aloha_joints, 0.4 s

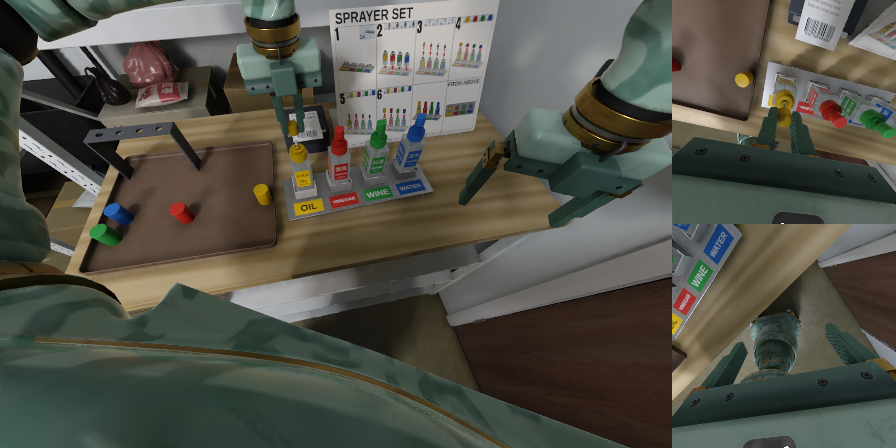R joints 120 43 -95 122 -107 109 -137, 398 -156 201, -1 0 -100, 0 -100 0, 110. L joints 115 46 -94 107 140 -114 130, 474 208 194, -1 -1 -100, 52 -85 0, 18. Torso joints 280. Base. Head 18 60. Camera 154 21 458, 48 15 -87, 31 -95 0
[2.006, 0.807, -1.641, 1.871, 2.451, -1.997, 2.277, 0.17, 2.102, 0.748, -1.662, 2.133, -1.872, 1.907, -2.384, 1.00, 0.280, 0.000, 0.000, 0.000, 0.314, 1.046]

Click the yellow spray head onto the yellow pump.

[1.999, 0.809, -1.639, 1.874, 2.440, -1.990, 2.273, 0.00, 2.101, 0.748, -1.662, 2.133, -1.872, 1.907, -2.384, 1.00, 0.280, 0.000, 0.000, 0.000, 0.313, 1.046]
